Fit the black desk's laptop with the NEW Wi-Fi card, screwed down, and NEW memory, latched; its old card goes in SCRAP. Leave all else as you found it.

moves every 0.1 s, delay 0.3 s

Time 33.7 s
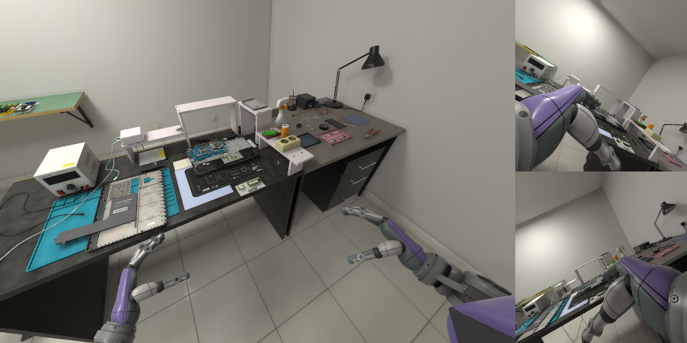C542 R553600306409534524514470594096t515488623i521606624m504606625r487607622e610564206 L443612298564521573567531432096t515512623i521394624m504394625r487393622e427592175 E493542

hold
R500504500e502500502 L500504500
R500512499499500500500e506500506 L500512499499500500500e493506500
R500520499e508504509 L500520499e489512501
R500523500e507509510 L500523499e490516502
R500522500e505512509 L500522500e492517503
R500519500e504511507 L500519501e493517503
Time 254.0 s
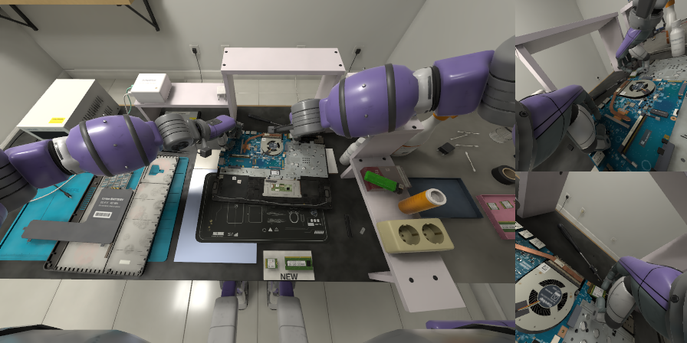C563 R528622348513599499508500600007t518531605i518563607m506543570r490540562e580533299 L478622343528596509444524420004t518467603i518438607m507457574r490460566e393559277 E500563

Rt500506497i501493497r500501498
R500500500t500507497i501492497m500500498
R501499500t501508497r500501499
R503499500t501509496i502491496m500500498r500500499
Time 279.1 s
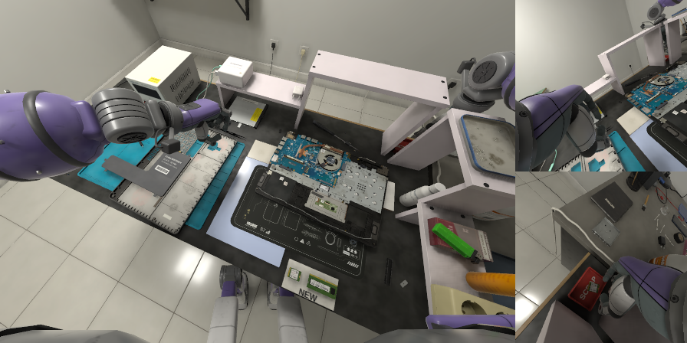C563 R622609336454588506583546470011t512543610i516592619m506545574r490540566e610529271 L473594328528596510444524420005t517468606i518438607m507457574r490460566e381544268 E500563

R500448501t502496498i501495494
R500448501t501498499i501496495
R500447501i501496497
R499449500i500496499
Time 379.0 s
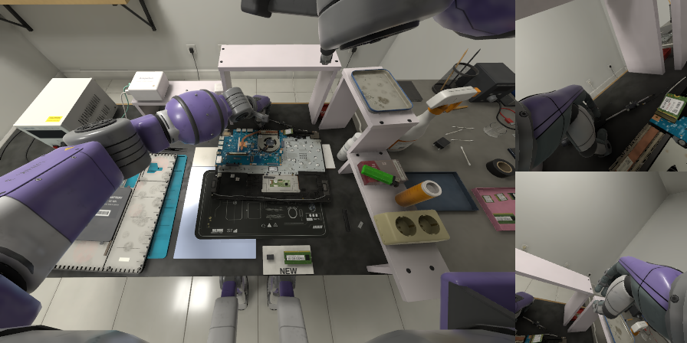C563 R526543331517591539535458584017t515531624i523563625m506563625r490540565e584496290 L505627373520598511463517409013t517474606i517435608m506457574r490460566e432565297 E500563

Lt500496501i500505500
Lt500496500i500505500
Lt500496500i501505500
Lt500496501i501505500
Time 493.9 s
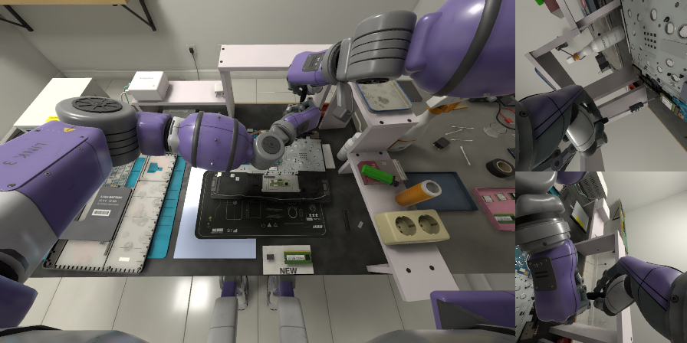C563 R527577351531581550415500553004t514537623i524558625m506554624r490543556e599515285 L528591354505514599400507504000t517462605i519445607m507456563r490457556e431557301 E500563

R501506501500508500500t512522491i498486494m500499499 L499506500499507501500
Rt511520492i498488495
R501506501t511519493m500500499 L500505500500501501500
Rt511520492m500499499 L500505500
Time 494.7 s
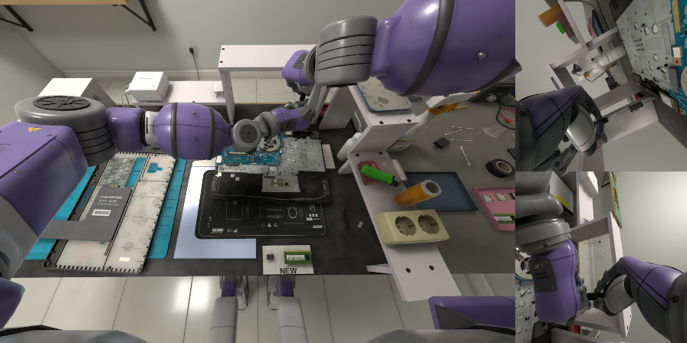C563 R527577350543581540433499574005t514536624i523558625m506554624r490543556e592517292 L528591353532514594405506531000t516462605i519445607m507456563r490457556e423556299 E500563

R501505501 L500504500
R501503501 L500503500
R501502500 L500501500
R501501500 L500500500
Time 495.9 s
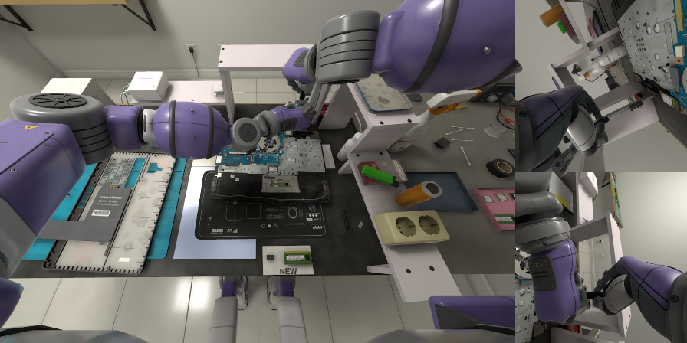C563 R527576350543581539433500574004t517537623i523559625m506554624r490543556e592516291 L528590353532515594405505531000t518462605i519445607m507456563r490457556e423555299 E500563

hold
R500499500 L500498500
R500497500t507522490i497481492 L500496500
R500497499500503500500 L500495499500503500500t505475482i507526477m500499499
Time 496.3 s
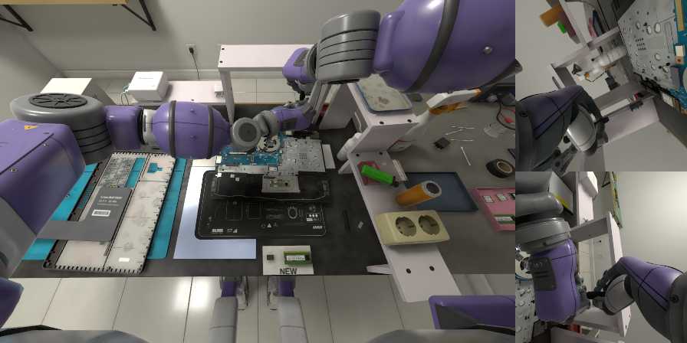C563 R527576350543581539433500574004t517538623i524560626m506554624r490543556e592516291 L528590353532514594405505531000t518462605i519445607m507456563r490457556e423555299 E500563

R500498498500506500500t506520491 L500496497500506500500e494498499
R500500497500509500500 L499498496500508500500e493502497
R500501496500510500500 L500499496500510500500
R500501495500511500500t505519493m500499500 L500499495500512500500e491517488
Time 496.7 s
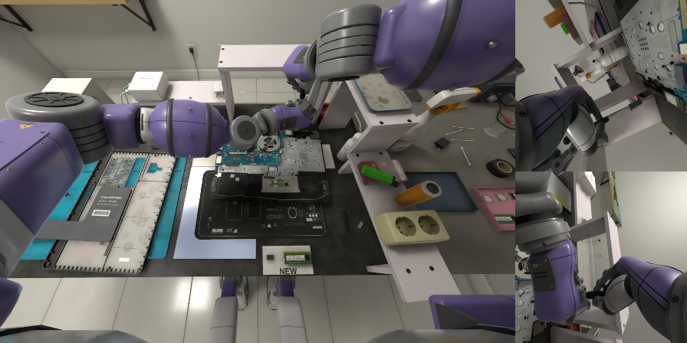C563 R527575350544581538436499576003t518539623i526560626m506553624r490543556e591515291 L529589352535515593406506534000t518462605i519445608m507455563r490457556e422554299 E500563

R500502496500511500500 L499500496501511501500e493517488
R500502496500509500500t505518493 L498501498501508501500e496503496
R500502496500508500500t505516493i495482493m500499499 L499501497500507501500e499487506
R500502496500508500500t504514494i495484494m500501500 L501501496500508500500e502474513
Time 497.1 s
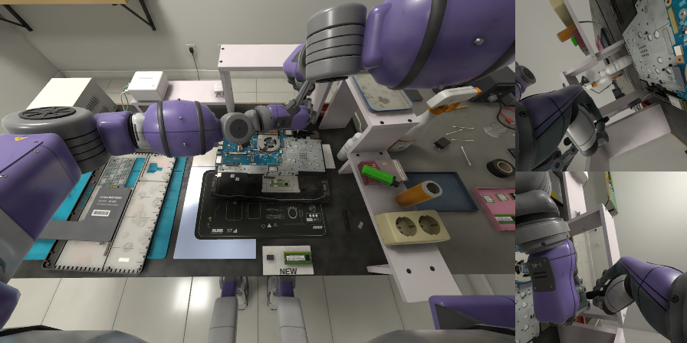C563 R527574348549581531448499585003t518539623i526560626m506553624r490543556e588515294 L529588350549514586413505549000t519462605i519445608m507455562r490457556e418558296 E500563

R501502497500508500500t504513495 L500501496500509500500e505469515
R500501497500508500500t504515494i496482493m500499500 L500500496500509501500e506470514
R500502496500512500500t504519492i496480492m500497499 L500501495500512501500
R500503493500518500500t504520491m500496498e481501510 L500502492500517500500e509478509
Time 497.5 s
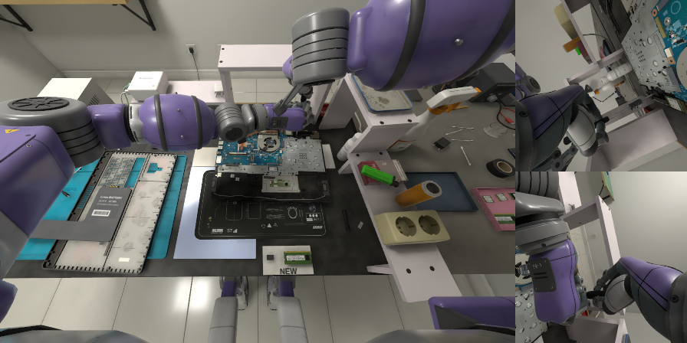C563 R527575346552582525459498591004t518539623i524561626m506554625r490543556e584516296 L529589349558514580419504558000t519462605i519445608m507455562r490457556e418555297 E500563

R500503492501519500500i496479491m500496498 L499502492500519501500e521470513
R500504493501517500500t505520492i497479492 L498504492500517501500
R501503495501513500500 L499503495500513501500
R501504497500508500500 L500504496500508501500
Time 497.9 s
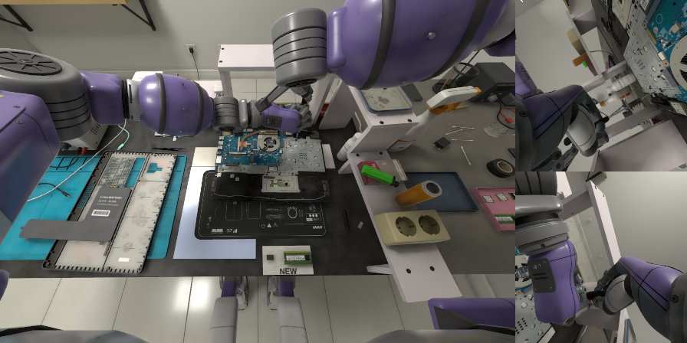C563 R527576343556582514479498598003t517539623i523561626m506554625r490543556e579516299 L530590345574514566433503574000t519462605i519445608m507455562r490457556e422543303 E500563

R500504499500505500500t504519492i497480492 L499503498500504500500
R500504499t504517493i497482493m500498499 L500503499
R500503500t504515495m500499500 L500503500500500500500t503476483i507526476
R501503500t503514495i497483494 L500502500
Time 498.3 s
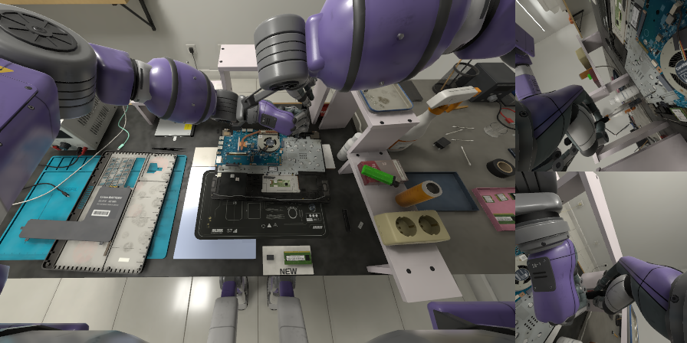C563 R527577341557582505495497600003t517539623i523561626m506554625r490543556e574518302 L530591343583515553446502584000t518462605i519445608m507455562r490457556e430535306 E500563

Rt503513495i497484494
Rt503511496i498485495m500500499 L500502500
Rt503510497i498486495
hold
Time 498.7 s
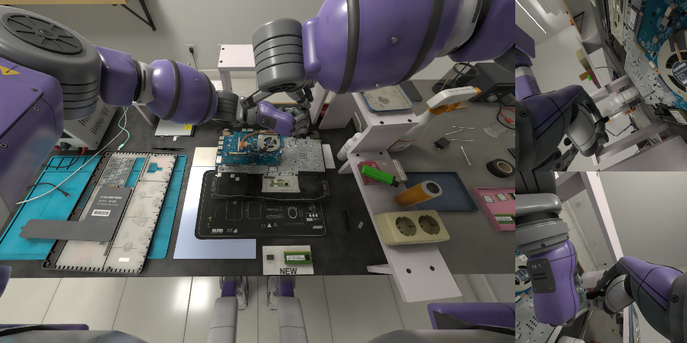C563 R527578341557582504497497600004t516538623i524560626m506554625r490543556e573519302 L530592342584514552447502585000t518462605i519445608m507455562r490457556e430536307 E500563

Rt503513495i496484494m500498499
Rt503515494
Rt503516494i496483494
Rt504517493i497482493m500497498
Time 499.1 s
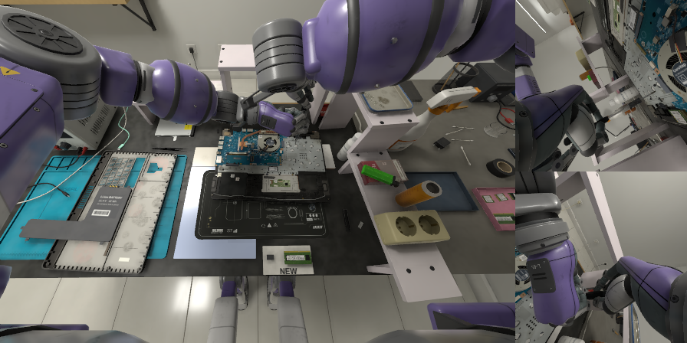C563 R527578341557582504497497600004t516538624i525560626m506554625r490543556e573519302 L530592342584515552447502585000t518462605i519445608m507455562r490457556e430536307 E500563

Rt504519493i497481493m500496498
Lt502487493i504516489
R500504500t504518493 L499501500t500499500i500501500
Rt504517493i498482493 Lt500501500i500499500
R501505500t504515495i498483494m500498499 L500500501t500501500i500498500
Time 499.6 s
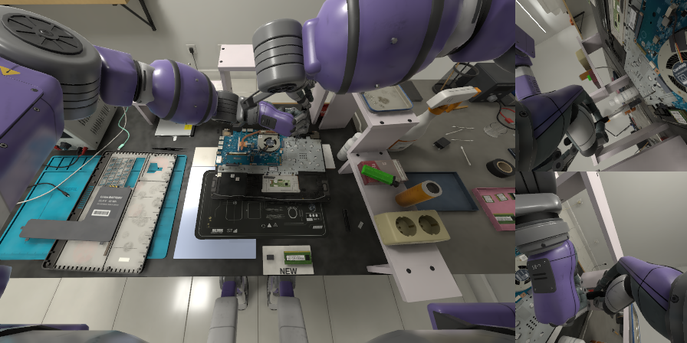C563 R527578341557582504497497600004t516538623i523560626m506554624r490543556e573519302 L530592342584515552447502585000t518462605i519445608m507455562r490457556e431536307 E500563

R501505499499495500500t503513495i498484494 Lt500502499i500498499
R502505498499487500500t503512496m500499500 Lt500502499i500498499
R502505497498477500500t503511496i497485494e525494488 Lt500507500i499493499m500501504r500501504
R503505497498468501500e535494481 Lt500506501i499492500m500502507r500502506
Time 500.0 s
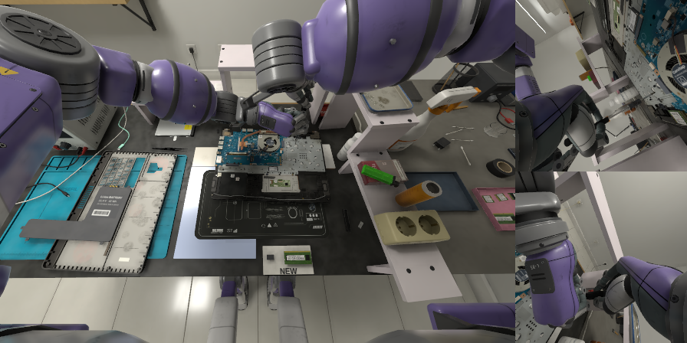C563 R527578341557582505497496600003t516539623i524560626m506554625r490543556e573519302 L530592342584515552447502585000t518464606i519443608m507455562r490457556e430536307 E500563

R504505497498462502500e545497472 Lt500503501i499495500m499501508r500503507
R504504496498461502500t504513496i497487495e548500467 Li500499501m499501507r500501505
R504502498498459502500t506517494i497486495m500498498e547500462 Li500501500r500500504
R503502498498459501500m500497498e540501463 Lm500500502r500500502
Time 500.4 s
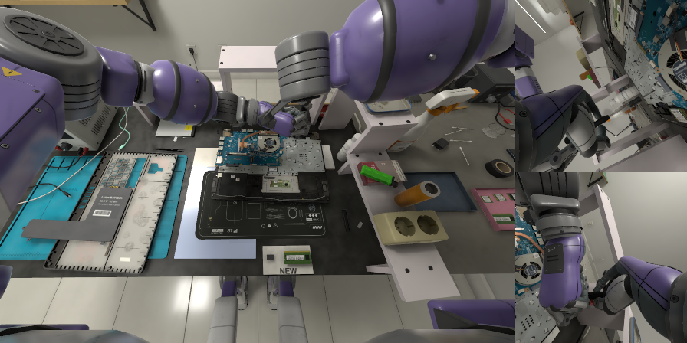C563 R527578341552582521466497594004t515537624i524559626m506554625r490543556e583517297 L530592343584514552447502585008t518470605i518437607m507456566r490458560e430536307 E500563

R504501498499461501500 Li500501500m500499502
R504502499499463502500i497485494e521489473 Le501500501
R503502499498466503500 Lm500500501
R503501500499475502500 Li500502500
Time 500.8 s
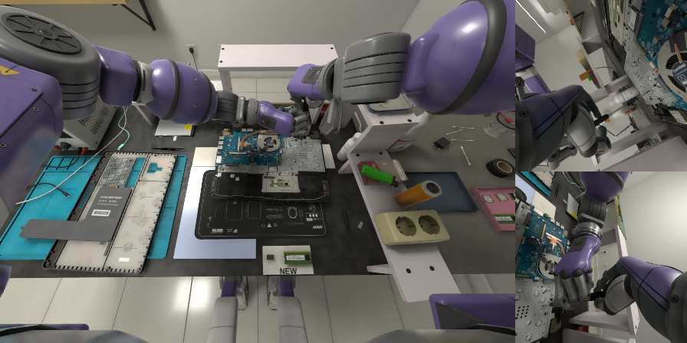C563 R528580341531584544420499560004t514538623i524559626m506555625r490543556e601517283 L530592342584515552447502585008t518470606i518435608m506457573r490459565e430536307 E500563

R503500502500482502500e496482498 Lr500500501
R502500502500485501500e499494499 Li500502499
R501500502500485500500 Li500503499
R501501501500484501500
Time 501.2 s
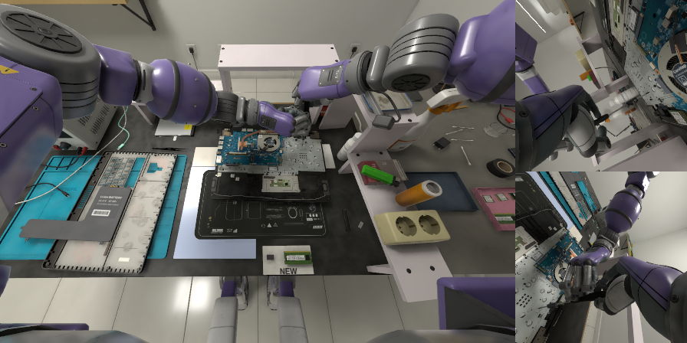C563 R528579341506585552401497516004t514538623i524559626m506555625r490543556e606510275 L530592342584515552447502585009t518470606i517435608m506457574r490460566e430535307 E500563

R502501501499479501500e509538499 Li500502499
R503501501499472501500
R503501502499467501500
R502501503499463502500t507515494 Li500500499
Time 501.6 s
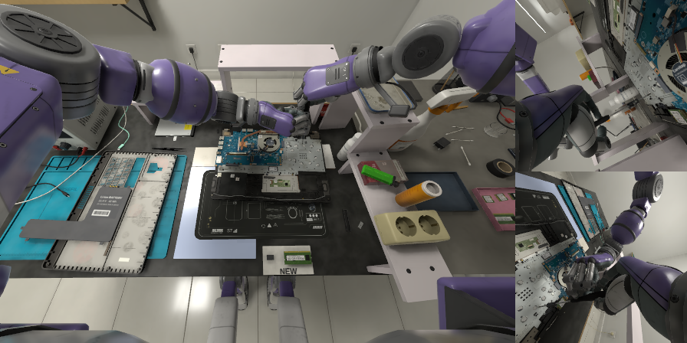C563 R528579341493586551400496493004t514538623i524558626m506555625r490543556e607512274 L530592342584514552447502585008t518470606i518437608m506457574r490460566e430535307 E500563

R501501503499461502500e477512527 Li500499500
R501501503499461502500
R501501504500460501500t507517494i497484494m500496498
R500501505500460501500t506519493i497483493m500495498
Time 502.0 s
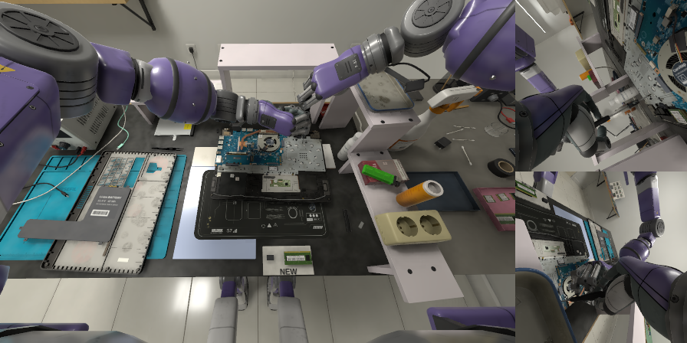C563 R528578341469586541414494449004t515538623i524558626m506555625r490543556e605525279 L530591342584515552447502585008t518470606i518437607m506457574r490460566e430535307 E500563

R500501504499464501500
R500501503499472500500t506518494i496483493
R500501502500482499500t505515495i495485494m500497499
R500501501500492499500t505513496i496486495m500499499
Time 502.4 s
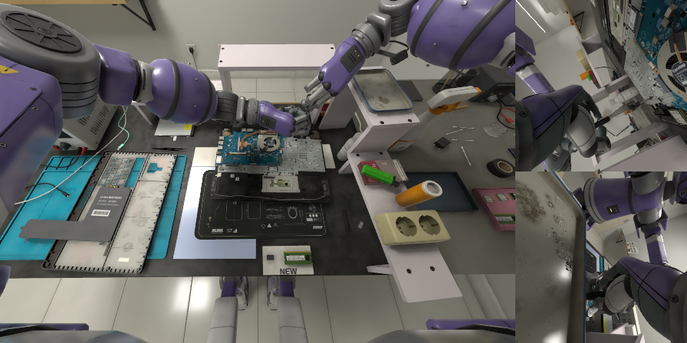C563 R528579342449585515458491410004t516537623i525559626m506554625r490543556e590529293 L530592342584515552447502585008t518470606i518436607m506457574r490460566e430535307 E500563

Rt504511497i497488496
Rt503508498i498490497m500500499
Rt502507498i498491497
Rt502505498i499493497
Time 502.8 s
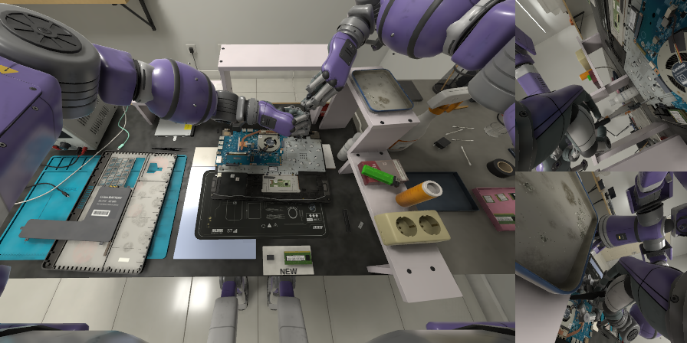C563 R528579342446584499485489402005t516537624i524559626m507554625r490543556e578530300 L530592342584515552447502585008t518470606i518436607m506457574r490460566e431535307 E500563

Ri499493498m499500500r500499501
Rt502506498m499499499
Rt503511497i498492498m500498499r500499502
Rt504518494i497488496m500494497r500500501
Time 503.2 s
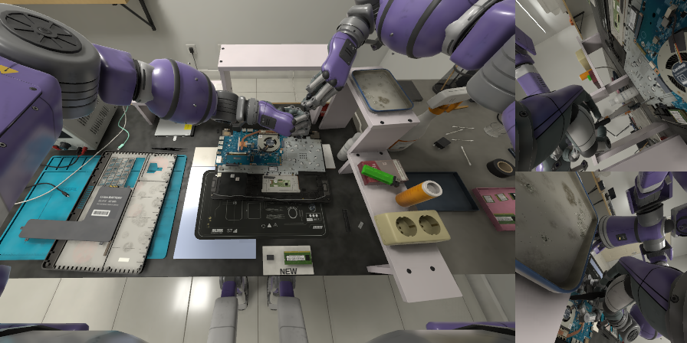C563 R528579342446584499486489402006t515536624i524558626m507555625r490543556e578530300 L530592342584515552447502585008t518470606i518436607m506457574r490460566e430535307 E500563

Rt504520493i497487495
Rt504517494r500501499
Rt503514495i498488495m499496498 L500500499
Rt503512496i498489496
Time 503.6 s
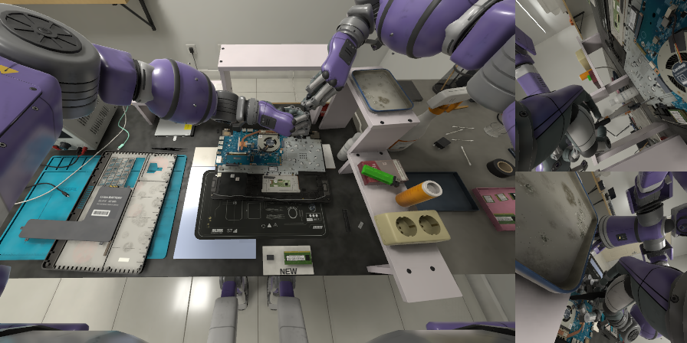C563 R528579342446584499485489402005t515537624i524559626m506555625r490542557e578530300 L530592342584515552447502585008t518470606i518436607m506457574r490460566e430535307 E500563

R499501500t503511496m500497499r500500499
Rt504513496
R500501500t504514495i498488496m500496498
L501501501499500497500
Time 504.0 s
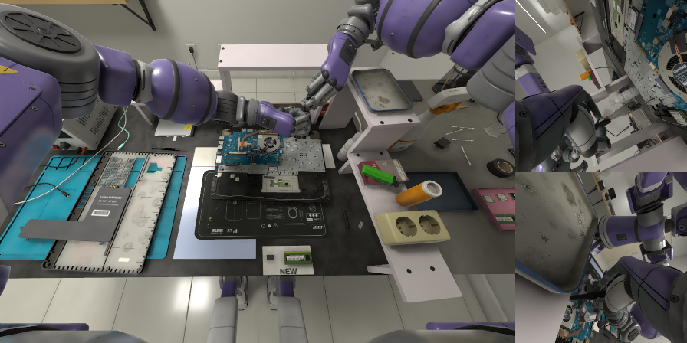C563 R528579342446584499485489402005t515537624i524559626m506555625r490543557e578530300 L530592342584515552447502585008t518470606i518436607m506457574r490460566e430535307 E500563

Rt503513496 L503503501499501493500
Rt503512496i498489496m500497499 L505504501499501492500
L505503501499500492500
L503502501
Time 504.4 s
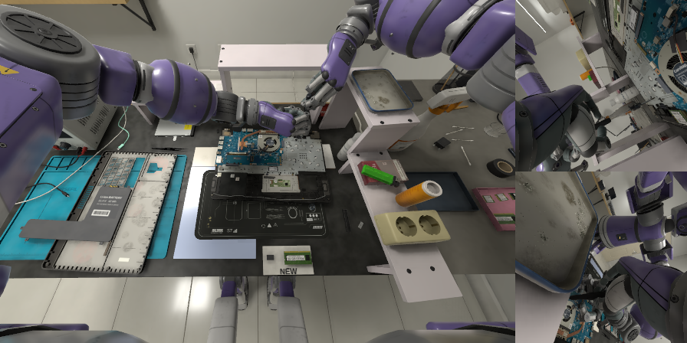C563 R528579342446584499485490402005t515537624i524559626m506555625r490543556e578530301 L530592342584513552447503585008t518470606i518436607m506457574r490460566e431536307 E500563

Rt504511496i498490496
Rt504511497m500498499
Rt504510497
Rt504514495i498489496m500497498
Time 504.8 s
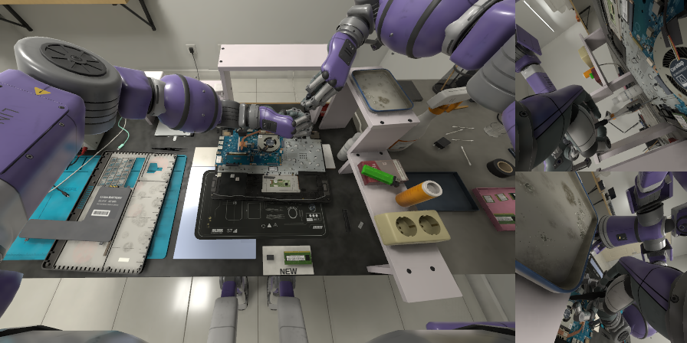C563 R528579342446584499485489402005t515537624i524559626m506555625r490543556e578530300 L532593342586505551449510585008t518470606i518436607m506457574r490460566e433543306 E500563

hold
Rt504515495
Rt504516494i498487495m499495498
Rt504518493 Lt500498500i500502500
